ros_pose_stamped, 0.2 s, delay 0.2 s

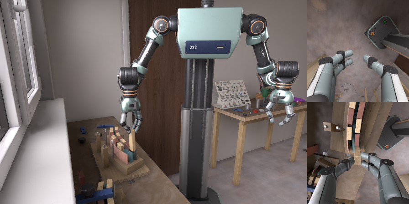R 401 -358 1000, -2 1 -100, -74 67 2, 11, tips 0 -15 145, 12 14 146, -12 14 146. L 305 298 1018, 0 0 -100, -75 -66 1, 23, tips 0 21 145, 12 -19 146, -12 -19 146. Base. Camera 1169 -206 1320, -97 -7 -25, -7 100 -1
right_pose: {position: {x: 0.4013, y: -0.3580, z: 0.9999}, orientation: {x: 0.406, y: -0.914, z: -0.009, w: 0.007}}
right_gripper: {position: 0.0113}
right_thumb: {thumb_x: 0.0000, thumb_y: -0.0147, thumb_z: 0.1447}
right_index: {index_x: 0.0115, index_y: 0.0139, index_z: 0.1464}
right_middle: {middle_x: -0.0115, middle_y: 0.0136, middle_z: 0.1464}
left_pose: {position: {x: 0.3052, y: 0.2982, z: 1.0177}, orientation: {x: 0.912, y: -0.411, z: -0.001, w: 0.003}}
left_gripper: {position: 0.0233}
left_thumb: {thumb_x: 0.0000, thumb_y: 0.0210, thumb_z: 0.1452}
left_index: {index_x: 0.0115, index_y: -0.0195, index_z: 0.1464}
left_middle: {middle_x: -0.0115, middle_y: -0.0195, middle_z: 0.1464}
base: {forward: 0.0000, left: 0.0000, turn_left: 0.000}

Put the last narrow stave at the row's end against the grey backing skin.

right_pose: {position: {x: 0.4013, y: -0.3582, z: 0.9924}, orientation: {x: 0.406, y: -0.914, z: -0.009, w: 0.007}}
right_gripper: {position: 0.0000}
right_thumb: {thumb_x: 0.0000, thumb_y: 0.0008, thumb_z: 0.1377}
right_index: {index_x: 0.0115, index_y: 0.0017, index_z: 0.1419}
right_middle: {middle_x: -0.0115, middle_y: 0.0003, middle_z: 0.1412}
left_pose: {position: {x: 0.3051, y: 0.2981, z: 1.0177}, orientation: {x: 0.912, y: -0.411, z: -0.001, w: 0.003}}
left_gripper: {position: 0.0242}
left_thumb: {thumb_x: 0.0000, thumb_y: 0.0218, thumb_z: 0.1452}
left_index: {index_x: 0.0115, index_y: -0.0194, index_z: 0.1463}
left_middle: {middle_x: -0.0115, middle_y: -0.0194, middle_z: 0.1463}
